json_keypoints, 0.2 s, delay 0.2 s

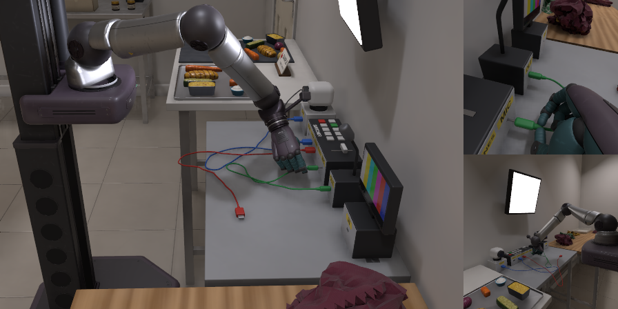R 633 -105 831, 48 -5 -87, -9 -100 1, 0, tips 17 36 107, 19 53 108, 7 44 67, -10 41 60, -22 41 54. Base. Camera 371 -1280 1518, 4 88 -47, 100 -4 1
{"arm": {"points": [575.2, -98.8, 936.3, 633.9, -94.7, 831.3, 632.2, -114.6, 831.5], "thumb": [16.9, 36.2, 106.8], "index": [19.4, 53.1, 108.3], "middle": [6.6, 43.5, 67.3], "ring": [-9.8, 41.2, 60.3], "little": [-21.8, 40.6, 54.1]}, "base": [0.0, 0.0, 0.000]}

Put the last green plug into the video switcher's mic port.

{"arm": {"points": [581.3, -98.7, 936.6, 640.1, -94.6, 831.7, 638.4, -114.7, 831.8], "thumb": [17.4, 39.3, 105.4], "index": [19.2, 49.8, 106.4], "middle": [6.6, 43.5, 67.4], "ring": [-9.9, 41.6, 59.9], "little": [-21.6, 41.0, 53.5]}, "base": [0.1, 0.0, 0.000]}
